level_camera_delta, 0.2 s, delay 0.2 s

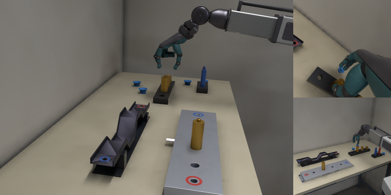R 94 251 1170, -1 100 0, -98 -1 22, 49, tips 15 16 122, 24 79 123, 6 79 123, -9 31 78, -18 32 70. Base. Camera 1214, 1 32 95, 100 -4 0

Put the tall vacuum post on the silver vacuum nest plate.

R495528545501500500500t500500500i500500500m500500500r500500500l500500500
